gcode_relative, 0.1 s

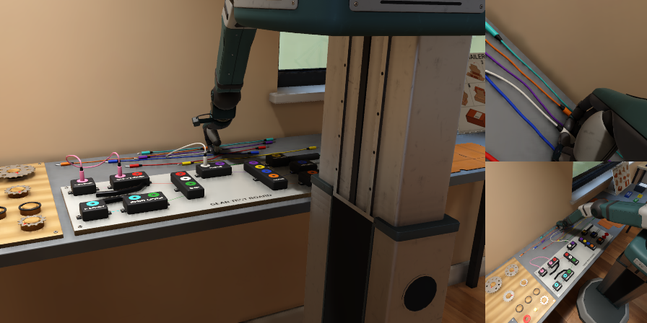R -16 -685 -4, -9 -7 -99, -2 -100 7, 0, tips 18 37 105, 19 56 107, 6 44 73. Base. Camera 401 660 426, -34 -89 -31, -94 35 2

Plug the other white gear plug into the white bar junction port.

G91 G1 X0.2 Y-0.1 Z0.3
M100 (middle) 0.0 0.0 -1.4
